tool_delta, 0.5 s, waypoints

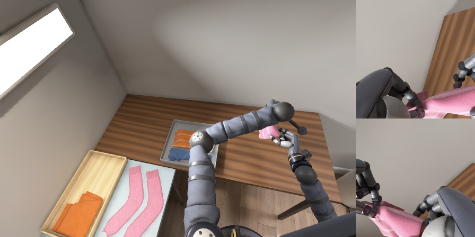R 369 772 466, -60 21 77, 79 0 62, 21, tips 15 22 124, 15 72 125, 6 44 73, -10 40 65, -22 39 59. L 338 712 519, -26 93 27, -72 0 -70, 0, tips 15 -41 123, 17 -55 124, 7 -45 62, -10 -43 56, -22 -42 51. Base. Camera 972, -11 78 61, 99 14 0

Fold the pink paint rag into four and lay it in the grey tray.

R501500500500500500479t503532491i504469491m500500496r500500496l501500496 L500500500t504474487i505525487m500500500r500500500l500500500 B500500500
